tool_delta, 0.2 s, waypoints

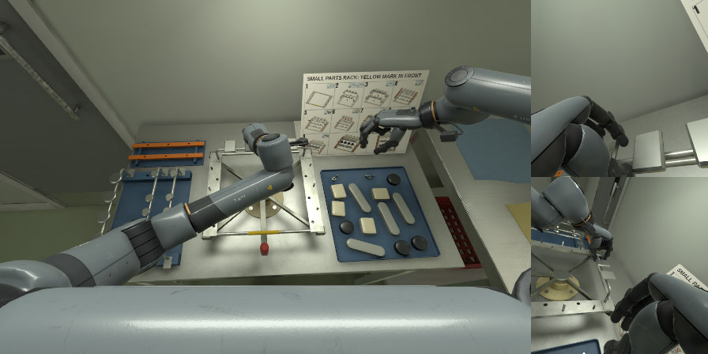R 298 524 404, -22 97 -14, -81 -10 58, 22, tips 17 27 124, 25 66 125, 6 66 124, -13 40 67. L -20 601 467, -4 97 24, 46 23 -86, 11, tips 17 -26 123, 25 -65 124, 6 -43 70, -13 -41 63. Base. Head 0 60. Camera 753, 0 87 50, 100 0 0

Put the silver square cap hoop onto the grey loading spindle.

R500500500500500500499t500500500i500500500m500499500r500500500 L500496486500500500501t500500501i500500500m500500504r500501502 B500500500 E500500
